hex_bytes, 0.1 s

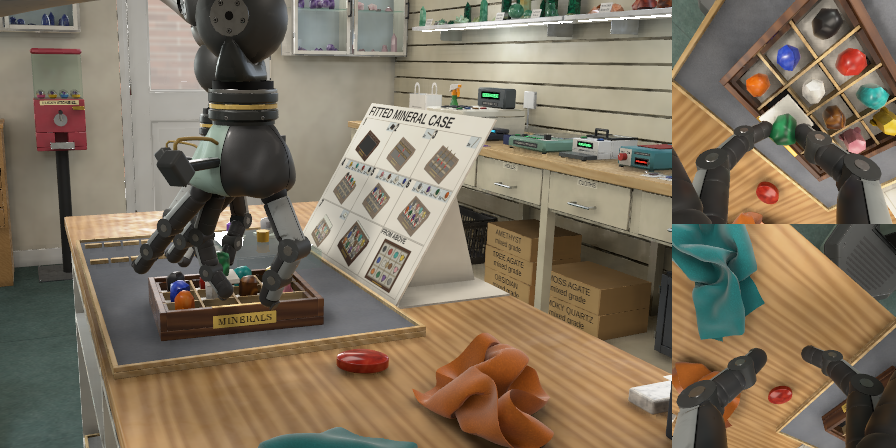R -79 199 660, 0 100 0, -88 0 48, 31, tips 0 -25 145, 23 103 129, 0 24 146, -23 103 129. L -145 242 935, -4 100 -7, 44 9 89, 18, tips 0 18 145, 23 -103 129, 0 -18 148, -23 -103 129. Base. Camera 345, 0 21 98, 100 -1 0

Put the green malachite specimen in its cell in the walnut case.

800800800800800800BF88008008008008008008008008008008008007FA7F384E800800800F85800800800800800800800800800800800800800800800
